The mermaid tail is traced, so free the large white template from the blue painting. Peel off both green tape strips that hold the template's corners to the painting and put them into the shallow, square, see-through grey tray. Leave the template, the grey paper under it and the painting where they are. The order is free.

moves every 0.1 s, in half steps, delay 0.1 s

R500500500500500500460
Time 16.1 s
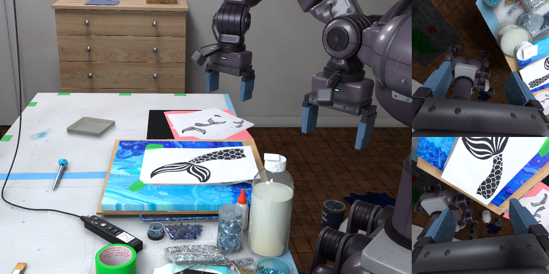C523 R521593541500600500423500564094e548487598 L565584454500600500423500564094e632546400

R494504504500508500460e496506505 L495506515503502503500
R484510509500520500460e489516513 L485516539508504507500
R474516514500530500460e482528523 L474526563513506511500
R467520516500534500471e480530523 L468530576516506514500
R466522520500538500500e482520511 L466534583520508517500
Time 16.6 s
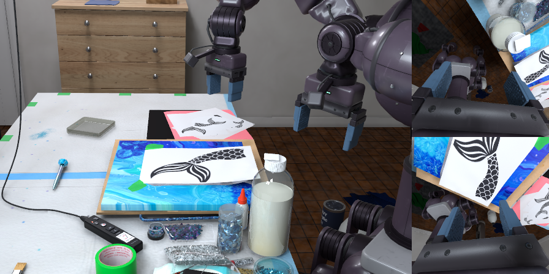C523 R517595543500600500434500575056e546490601 L561588463495600506426492566094e629550402

R466520520500540500500 L466534588520508517500
R466520520500542500500 L464534587520508517500
R466522520500542500500 L464534589520508517500
R466522520502540501500 L464536587520508517500
R466522520502540501500 L466534588520508517500
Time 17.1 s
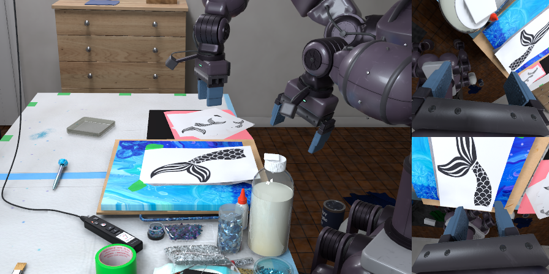C523 R508601548500600500465500594048e542494601 L552597485481595524433470568094e620561410

R466520520500540500500 L466534588520508517500
R466522520499542502500 L466534588520510517500
R466522520499540502500 L464534587521510518500
R466522520500540500500 L464534587521508518500
R466520520500540500500 L466534588520508517500
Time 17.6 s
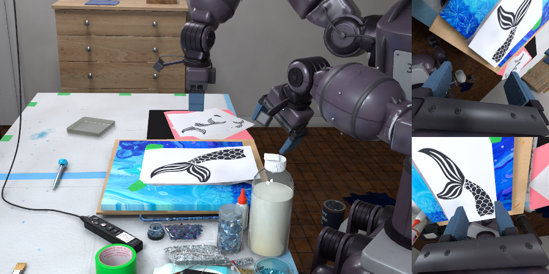C523 R498607554500600500504500600048e536497600 L542607510470585543446447565094e611576423

R465520522500540500500 L466534588520508517500
R466520520500540500500 L467534586520508517500
R466522520500542500500 L465532585520508517500
R466522520502542501500 L466532581518506517500
R466522520502540501500 L471532575516506516500
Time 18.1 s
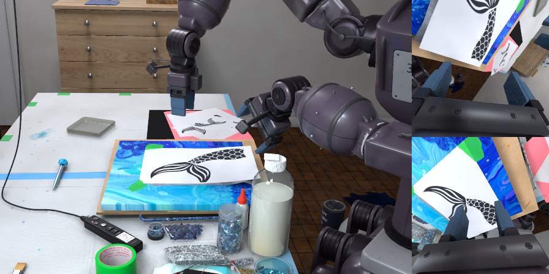C523 R489613559500600500540500592048e532502599 L534615532462571559459430558094e606588439

R466522520499540502500 L476532564513504513500
R466520520499540502500 L478532554509504510500
R466520520500540500500 L481532544
R466520520500540500500 L486534535
R466524520500540500500 L491530527e490498524
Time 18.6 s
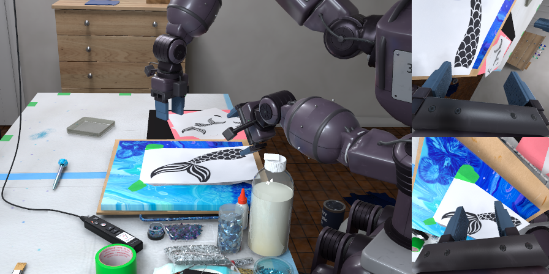C523 R481618565500600500570500572048e528508600 L529623546459565565466424555094e604595451

R466524520500538500500 L494526517e489488513
R464528519500532500500 L496522507e492486506
R461532523502526501500 L499520504e495490503
R460538525502516501500 L499518502e497494501
R463540521 L498518499e499502502
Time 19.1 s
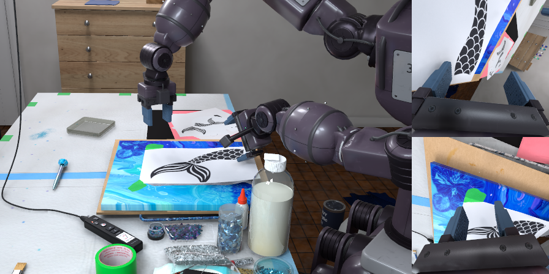C523 R472625570500600501586499552048e524515601 L528628548459564565466424555094e603592453

R474530514499502502500 L500516500e501506503
R487514506
hold
hold
hold
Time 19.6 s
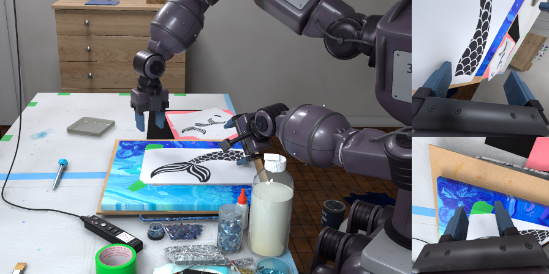C523 R468630572500600501587500550048e521522603 L528631548459565564466424555093e603593453

hold
R500504500
R497522497 L500504500
R496542494 L500506500
R495546496 L500508500
R497536497 L500510500
R499526497
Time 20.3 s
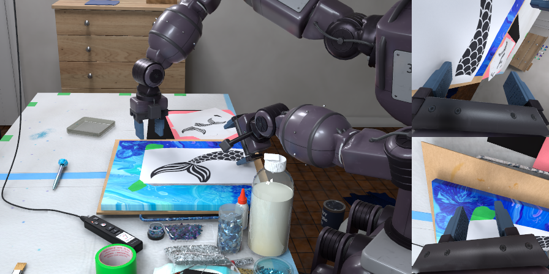C523 R467637571500600501587500550048e519531605 L528631548459565564466424555092e603593453

R499524497
R498524499
R498520499
R500514500
hold
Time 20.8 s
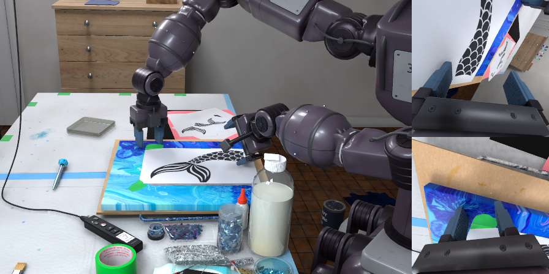C523 R467641571499600500587500550049e518535606 L528631548459564564466424555092e603593453

hold
R500514500501500498460
R500514500500500500460
R500514500500500500460
hold
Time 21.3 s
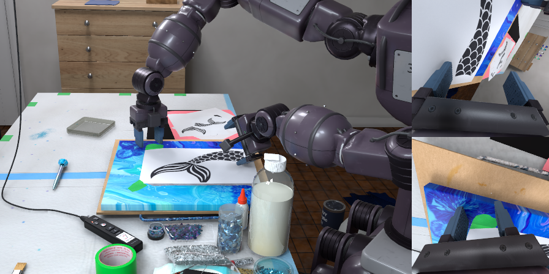C523 R467641571500600500586500550047e518534605 L528631548459564564466424555092e603593453

R496514499500500500460
hold
R497516501
hold
hold
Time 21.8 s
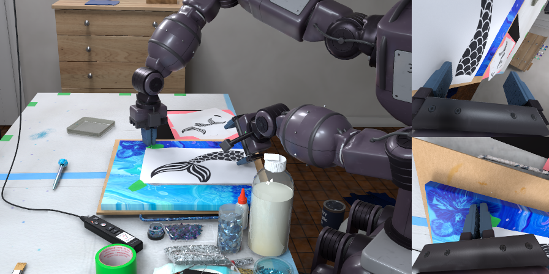C523 R467641571500600499586501551001e518534605 L528631548459564565466423555092e603593453

hold
R501516504503500499500
hold
hold
R501506503
R504496501
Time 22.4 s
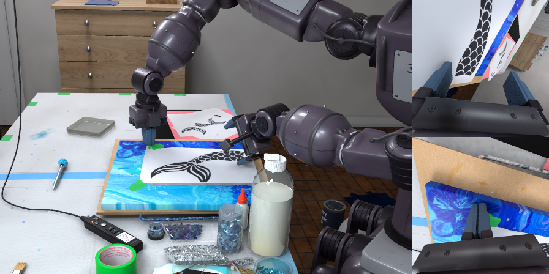C523 R467641571500600500586500550001e518534605 L528631548459564565466424555092e603593453

R503486499 L498510499
R503476499 L498510499502500501500
R498472499
R492474504
R488482504500498500500
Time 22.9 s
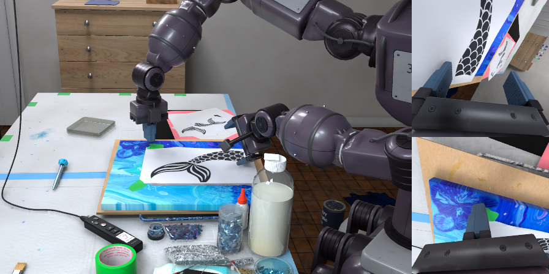C523 R467636571500600500586500550000e519529604 L528631548459564565466423554092e603593453

hold
hold
hold
L498500499500500500500
hold
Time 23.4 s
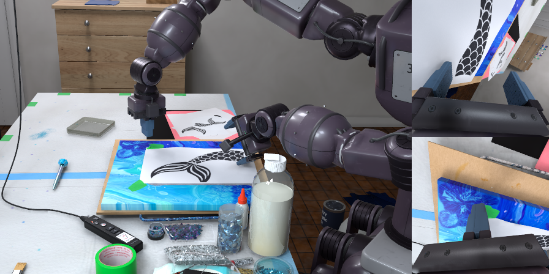C523 R466634571500600500586500551000e519529604 L528631548459565565466424555093e603593453

R500500500
R500498500 L502502501
hold
hold
hold
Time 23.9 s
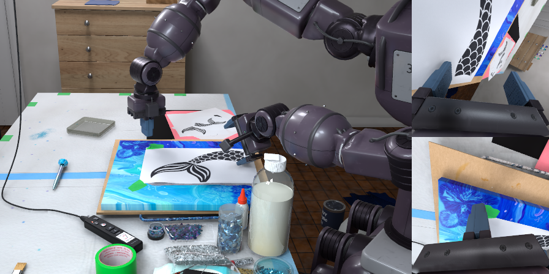C523 R465634571500600500586500551000e519528604 L528631548459564565466423555094e603593453

hold
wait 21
R504502501500504500540
R506502500500508500540
R508502501500510500540
R508502501500510500540
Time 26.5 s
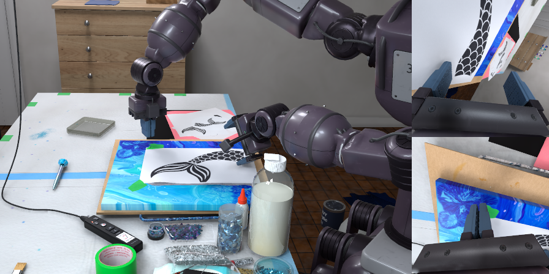C523 R466634571500600500588500547017e519528604 L528631548459564565466423555093e603593453

R508502503500510500534
R508502501500510500500
R508502501500510500500
R508502501500510500500
R508502503500510500500
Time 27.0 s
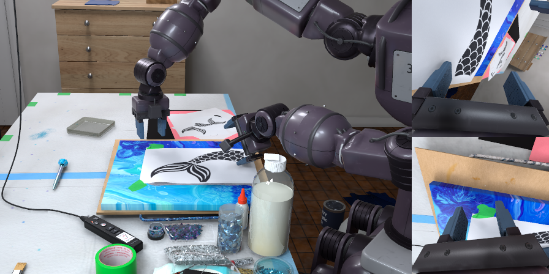C523 R469635571500600500592500539051e520527604 L528631548459564565466423555093e603593453

R508502501500512500500
R508504501500512500500
R508508501500510500500
R506516502
R503522499500504500500
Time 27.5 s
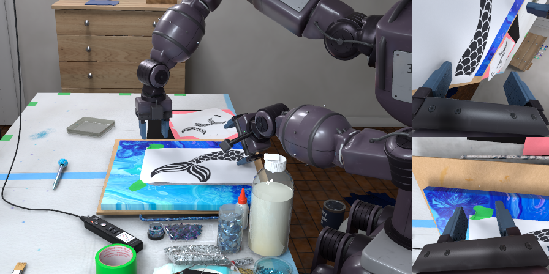C523 R471637572500600500595500531051e520527604 L528631548459564565466423555093e603593453

R501526498
R500526500
R500526500
R500524500
R500520500
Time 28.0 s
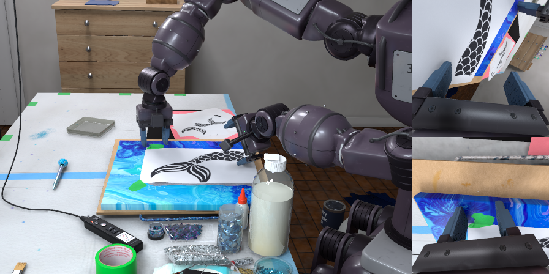C523 R471641571499600500595501530051e519531605 L528631548459564565466423555094e603593453

hold
hold
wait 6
R500520500503500499460
R500520500503500499460
R500520500500500500460
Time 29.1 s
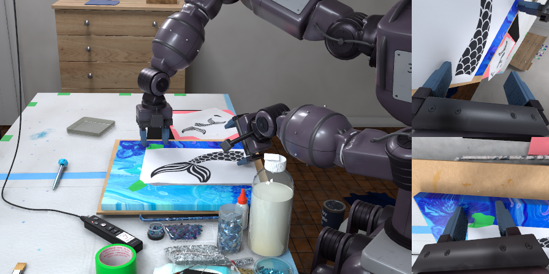C523 R470641571499600500595500531047e519532605 L528631548459564565466423555093e603593453

R502520501501500498460
R501520503503500499490
R501520503503500499490 L496502501
R503520505503500499492
R501520504503502499495
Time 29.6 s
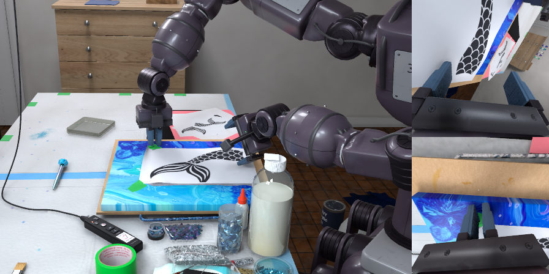C523 R470641571500600500595500531010e519532605 L528631548459564565466423554094e603593453

R503520505503502499495
hold
hold
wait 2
R501514504503500499490
R501508504
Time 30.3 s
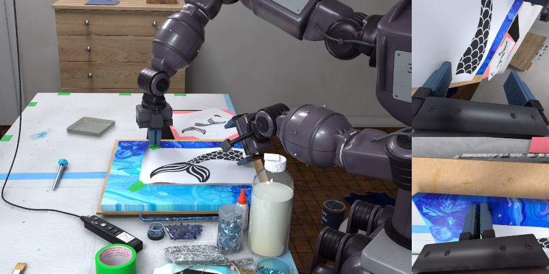C523 R471641571500600500595500531003e519532605 L528631548459564565466423554094e603593453

R501506504
R501504504
R501496503
R502486501
R499476497
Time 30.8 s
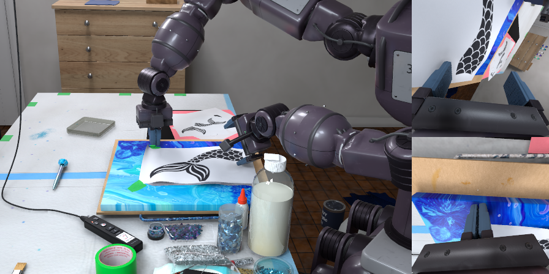C523 R471641571500600501595500531002e519530604 L528631548459564565466424555094e603593453

R499472497
R492474504
R485478508500498500500
R472484509500492500500
R461490508500488500500
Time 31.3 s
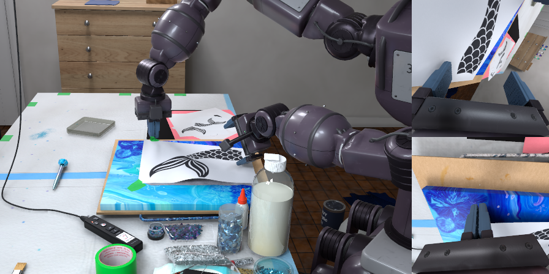C523 R469634571500600501595500532002e520526604 L528631548459564565466423555094e603593453

R455494508500486500500
R454494506500486500500
R454496504500486500500
R454496504500486500500
R454496506500484500500
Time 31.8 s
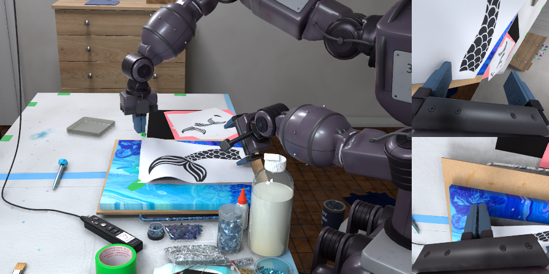C523 R458632573500600500590500543002e518534605 L528631548459564565466423555094e603593453

R454494504500484500500
R457496509501484503500
R459498514503484505500
R462498525506480508500
R462498538509476511500
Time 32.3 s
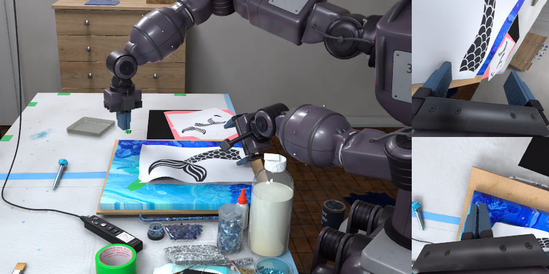C523 R446631575498600501583501555002e516541605 L528631548459564565466423555094e603593453

R459498552510472514500
R457498559513470517500
R456498563515468518500
R454498562514468520500
R454498562513468519500
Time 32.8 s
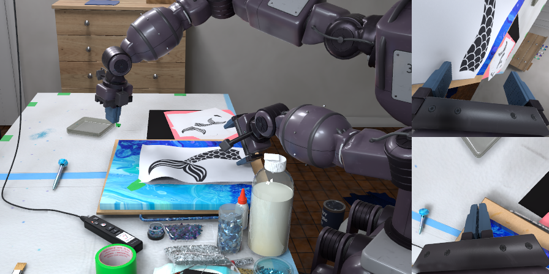C523 R437630588485598509568504573002e516542606 L528631548459564565466423555094e603593453

R454498561513466519500
R454496561514466520500
R454496561514468520500
R457498559513470517500
R457506557512472515500
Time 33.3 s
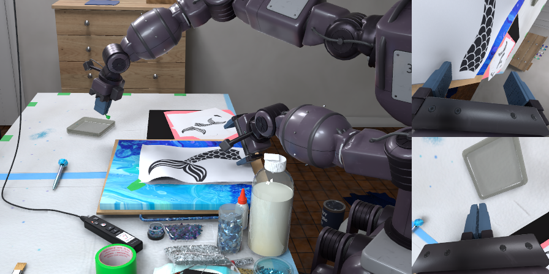C523 R425629604466593513543503590002e517544607 L528631548459564565466423555094e603593453

R461518554508478513500
R464530549505484510500
R470536540504492506500
R477538530
R487526515
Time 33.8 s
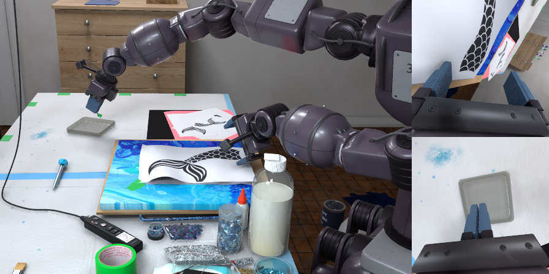C523 R415635618455588512526500596002e515562607 L528631548459564565466423555093e603593453

hold
R500498500
R502500501
hold
R498504499
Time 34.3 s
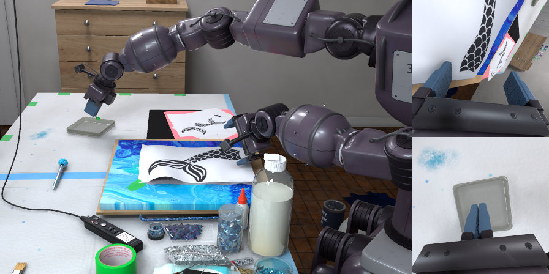C523 R414637619455588513527500596002e515564606 L528631548459564565466423555093e603593453

R499522497
R499540497
R499548497
R498536499
R499526502
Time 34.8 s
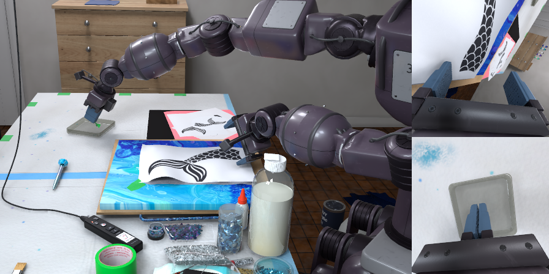C523 R414644619455588513527500596002e515572603 L528631548459564565466424555093e603593453

R500522500
R500520500
R500520500
hold
hold
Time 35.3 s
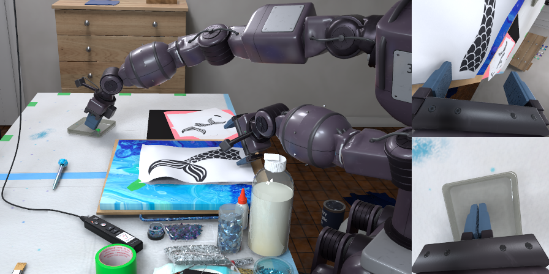C523 R414648619455588513527500596002e514575601 L528631548459564565466423555094e603593453

hold
hold
R501510498500500500530
hold
hold
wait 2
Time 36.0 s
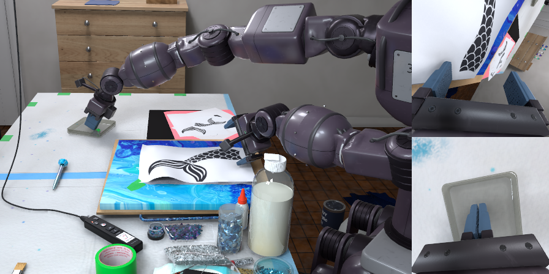C523 R414648619454588513527500596002e514575601 L528631548459564565466423555093e603593453

hold
hold
hold
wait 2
R499506497487498502524
R501504498473498506500
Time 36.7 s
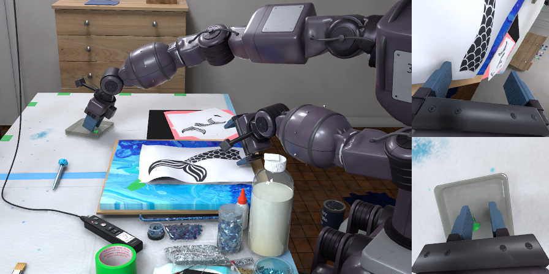C523 R414648619454588513527500596032e515576602 L528631548459564565466423555093e603593453

R501500503466500507500
R502498507465500509500
R503500509468500508500
R504502514470500509500
R504504514478500508500
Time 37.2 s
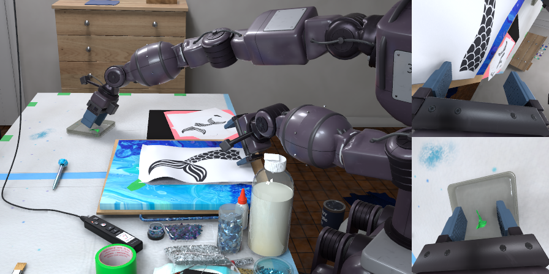C523 R414646620448585488525528593055e518580605 L528631548459564565466423554094e603593453

R503506509486500504500
R503510503491500501500
R501510503
R502510501498500499500
hold
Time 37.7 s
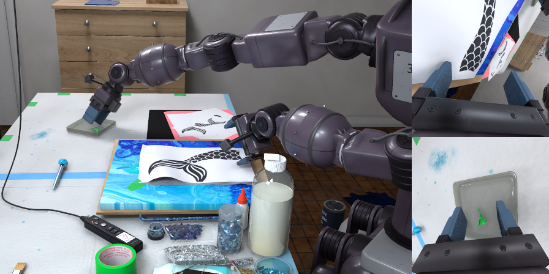C523 R414645622445582481524538589054e518581605 L528631548459564565466423555094e603593453

hold
hold
hold
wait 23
R502488501
R502464501
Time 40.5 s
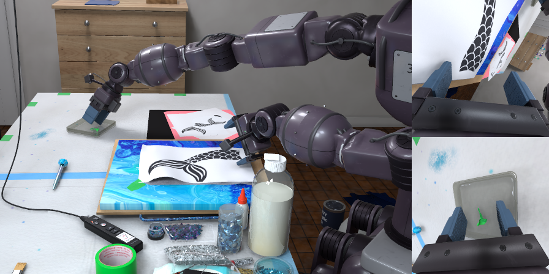C523 R415645622446582481525537590055e518580606 L528631548459564565466423554093e603593453

R501438498e511434542
R506434489501498498500
R512444470504494495500
R522458446504490493500
R531474420508486490500
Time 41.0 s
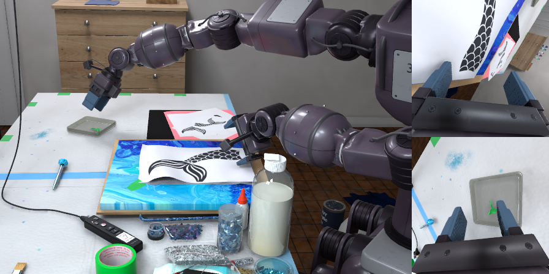C523 R417631616448583481522535591055e521562615 L528631548459565565466424555094e603593453

R540486401511482487500
R545494393511480485500e491420478
R545494393511480485500e487430470
R545494393511480485500e487444468
R543492392511480487500
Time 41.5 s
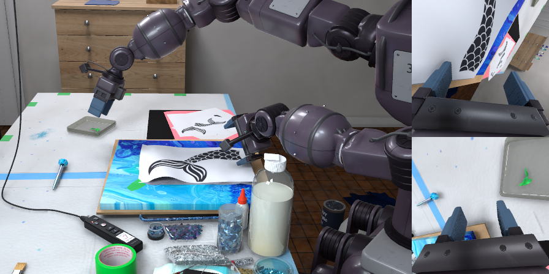C523 R426628592460590482511525596055e520545612 L528631548459565565466424555094e603593453

R543494392511480487500
R541492391511480485500
R543494392511478485500
R543492392511478485500
R543494392511480487500
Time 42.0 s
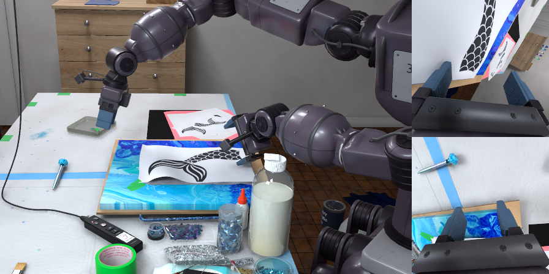C523 R438626564475596485496514599055e517541607 L528631548459565565466424555094e603593453

R541492391511480487500
R543494392511480487500
R543494392511480485500
R543494392511480485500
R542494394511480487500
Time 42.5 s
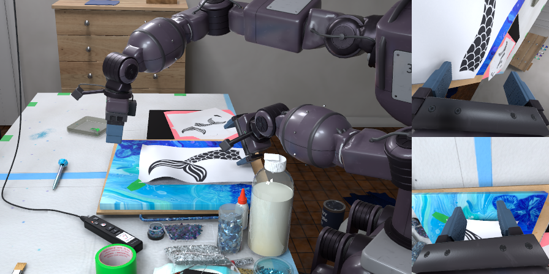C523 R450624534490599493478505597055e511557599 L528631548459565565466424555094e603593453

R540496400510482489500
R538500407510484489500
R531510420507488492500
R526520435504492493500e486532449
R519530449
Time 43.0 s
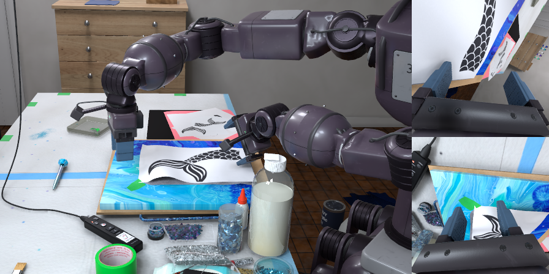C523 R459625512499600500466500594055e506569584 L528631548459565565466424555093e603593453

R513534460
R510526478
hold
hold
hold
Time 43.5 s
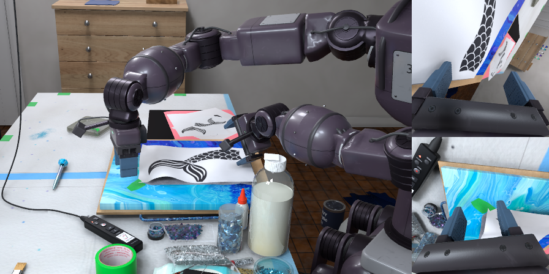C523 R461630506500600500466500594055e505573580 L528631548459565565466424555094e603593453

hold
hold
R497502501
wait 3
R503524499
R503546497 L499504502
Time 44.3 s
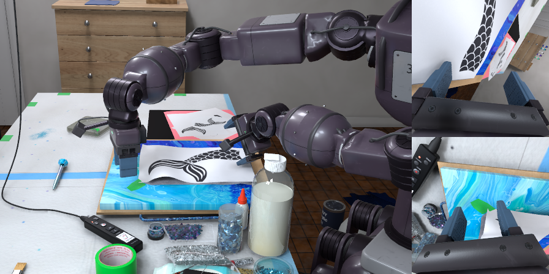C523 R460630506500600500466500594055e505573580 L528631548459565565466424555094e603593453

R503552497 L499506502
R501540498
R500530500 L499506502
R500526500
R498522499
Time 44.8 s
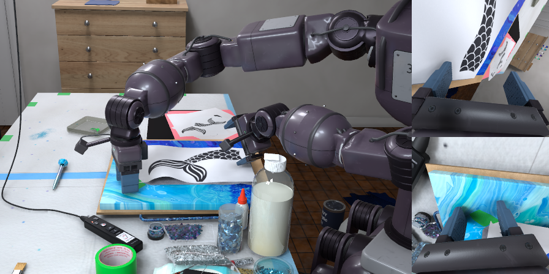C523 R461641506500600500466500594055e506578579 L528631548459565564466424555093e603593453

R500520500
R499522502
hold
hold
R499522502500498500460
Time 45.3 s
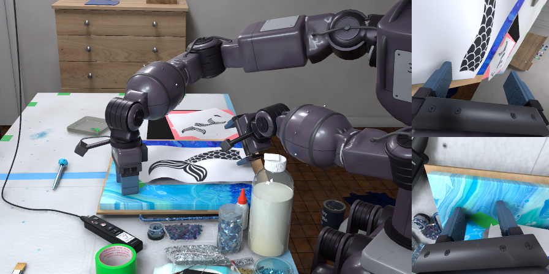C523 R461641506500600500466500594055e506579578 L528631548459564565466423555093e603593453

R499522502500498500460
R499522502500500500460
R500522500500500500460
R500522500500500500460
hold
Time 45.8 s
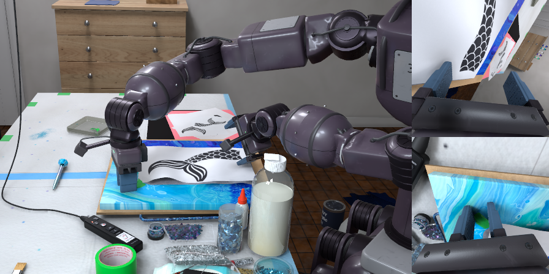C523 R461641506500600500466500594020e506580578 L528631548459564565466423555093e603593453

hold
hold
hold
hold
hold
